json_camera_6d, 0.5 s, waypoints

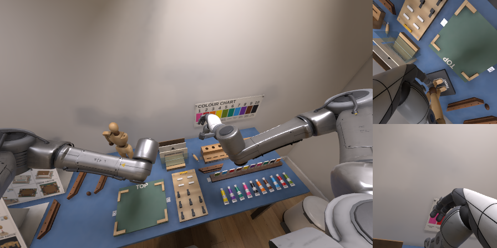R 73 21 678, -34 36 87, 9 -91 41, 42, tips 14 21 134, 26 79 135, 7 80 135, -11 44 71. L -266 193 638, -88 25 40, -46 -34 -82, 62, tips 10 3 134, 16 -102 136, 7 -48 68, -12 -47 60. Base. Head -13 42. Camera 804, 0 -74 -67
{"right": {"position": [0.073, 0.021, 0.678], "rotation": [-0.938, -0.217, -0.271, 0.092, -0.909, 0.408], "gripper": 0.042, "thumb": [0.014, 0.021, 0.134], "index": [0.026, 0.079, 0.135], "middle": [0.007, 0.080, 0.135], "ring": [-0.011, 0.044, 0.071]}, "left": {"position": [-0.266, 0.193, 0.638], "rotation": [0.069, 0.909, -0.411, -0.462, -0.336, -0.821], "gripper": 0.062, "thumb": [0.010, 0.003, 0.134], "index": [0.016, -0.102, 0.136], "middle": [0.007, -0.048, 0.068], "ring": [-0.012, -0.047, 0.060]}, "base": [0.000, 0.000, 0.000], "head": [-0.229, 0.735]}

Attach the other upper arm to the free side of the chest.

{"right": {"position": [0.073, 0.021, 0.678], "rotation": [-0.937, -0.218, -0.272, 0.092, -0.908, 0.408], "gripper": 0.043, "thumb": [0.014, 0.022, 0.134], "index": [0.027, 0.080, 0.135], "middle": [0.007, 0.080, 0.135], "ring": [-0.011, 0.043, 0.070]}, "left": {"position": [-0.266, 0.116, 0.649], "rotation": [0.175, 0.807, -0.564, -0.224, -0.525, -0.821], "gripper": 0.046, "thumb": [0.010, -0.013, 0.136], "index": [0.017, -0.086, 0.138], "middle": [0.007, -0.048, 0.068], "ring": [-0.012, -0.047, 0.060]}, "base": [0.000, 0.000, 0.000], "head": [-0.214, 0.730]}
